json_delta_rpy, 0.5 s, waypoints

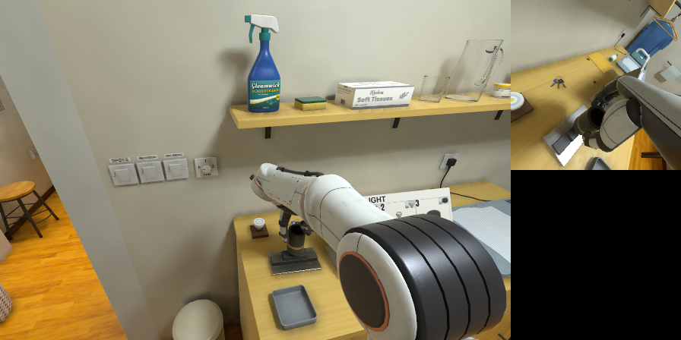R 653 161 1025, 1 1 -100, 66 -75 0, 67, tips 21 22 177, 34 110 178, 9 110 178, -14 57 93, -30 55 85. Base. Camera 31 176 1599, 86 18 -48, 20 -98 0

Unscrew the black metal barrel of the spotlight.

{"arm": {"position": {"x": 0.7, "y": -0.7, "z": -1.8}, "rotation": {"roll": -0.7, "pitch": 0.6, "yaw": -36.2}, "grip": 0.35, "thumb": {"thumb_x": 0.0, "thumb_y": 12.1, "thumb_z": 0.0}, "index": {"index_x": 0.0, "index_y": -12.0, "index_z": 0.0}, "middle": {"middle_x": 0.0, "middle_y": -12.0, "middle_z": 0.0}, "ring": {"ring_x": -0.1, "ring_y": 0.0, "ring_z": 0.0}, "little": {"little_x": 0.3, "little_y": 0.0, "little_z": 0.2}}, "base": {"forward": 0.1, "left": -0.1, "turn_left": 0.0}}
